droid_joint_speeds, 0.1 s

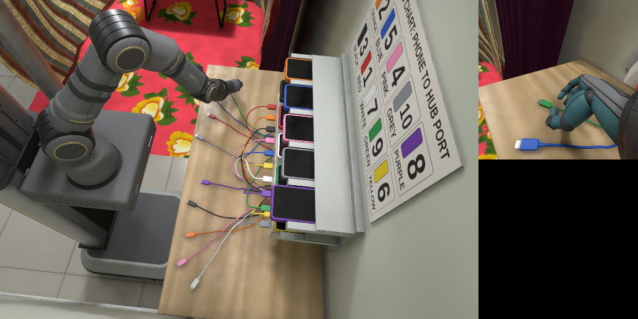R joints -29 36 11 117 -29 -20 52, 385 366 25, -19 46 -87, 91 42 2, 11, tips 14 23 91, 14 56 92, 5 36 62. Torso joints 527. Base. Camera 459 -325 832, -1 46 -89, 99 10 4

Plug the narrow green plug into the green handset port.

[-0.34, 0.19, -0.16, -0.20, 0.37, 0.00, -0.15, 0.86, 0.000, 0.000, 0.000, 0.000, 0.000, 0.000, 0.000, 0.000, 0.000, 0.000, 0.000, 0.000, 0.00]
